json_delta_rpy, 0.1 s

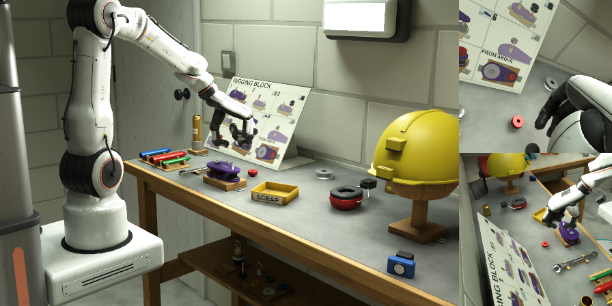R 593 88 103, 0 1 -100, 85 -52 0, 13, tips 25 42 154, 25 91 156, 9 62 106, -14 57 94, -30 56 84. Base. Camera -511 -1127 533, 64 72 -26, 74 -67 -1

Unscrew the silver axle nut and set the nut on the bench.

{"arm": {"position": {"x": -4.2, "y": 1.9, "z": -0.2}, "rotation": {"roll": 0.0, "pitch": 0.4, "yaw": -8.5}}}
